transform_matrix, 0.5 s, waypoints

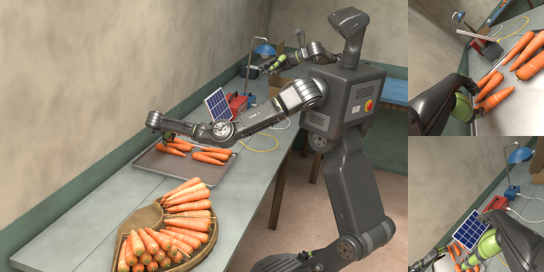R 416 10 388, 30 82 -49, 86 -45 -24, 96, tips 15 -12 123, 21 106 124, 4 106 125, -13 107 122, -28 104 102. L 553 417 72, 28 -21 -94, -40 86 -32, 34, tips 15 -22 124, 24 -71 126, 6 -71 125, -10 -40 66, -21 -39 59. Base. Camera -881 1528 915, 67 -62 -41, -64 -76 9
right matrix: 0.417 0.859 0.296 0.416 0.348 -0.452 0.821 0.010 0.839 -0.240 -0.488 0.388; gripper: 0.096; thumb: 0.015 -0.012 0.123; index: 0.021 0.106 0.124; middle: 0.004 0.106 0.125; ring: -0.013 0.107 0.122; little: -0.028 0.104 0.102
left matrix: -0.870 -0.403 0.282 0.553 -0.467 0.859 -0.212 0.417 -0.157 -0.316 -0.936 0.072; gripper: 0.034; thumb: 0.015 -0.022 0.124; index: 0.024 -0.071 0.126; middle: 0.006 -0.071 0.125; ring: -0.010 -0.040 0.066; little: -0.021 -0.039 0.059
base: 0.000 0.000 0.000

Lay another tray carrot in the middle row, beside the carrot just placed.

right matrix: 0.417 0.859 0.296 0.416 0.349 -0.452 0.821 0.010 0.839 -0.239 -0.489 0.388
left matrix: -0.871 -0.403 0.282 0.564 -0.466 0.859 -0.212 0.412 -0.157 -0.316 -0.936 0.026; thumb: 0.014 -0.022 0.124; index: 0.024 -0.072 0.126
